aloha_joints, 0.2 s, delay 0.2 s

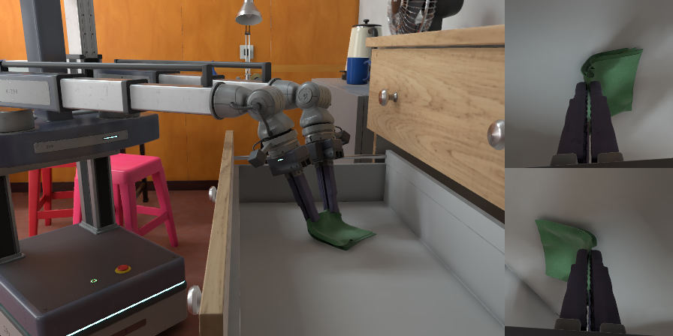R joints -17 182 190 3 -66 -70, 878 93 605, 37 16 -91, -93 9 -36, 3. L joints 3 167 178 12 -70 -94, 880 159 605, 36 -19 -92, 93 4 35, 3. Torso joints 334. Camera 1357 -586 922, -66 70 -26, 73 68 0
[0.044, 0.167, 0.178, 0.217, -1.215, -1.647, 0.04, -0.294, 0.182, 0.190, 0.053, -1.157, -1.227, 0.04, 0.334]

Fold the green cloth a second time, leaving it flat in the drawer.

[0.043, 0.195, 0.206, 0.198, -1.469, -1.644, 0.05, -0.270, 0.209, 0.217, 0.140, -1.404, -1.273, 0.05, 0.334]
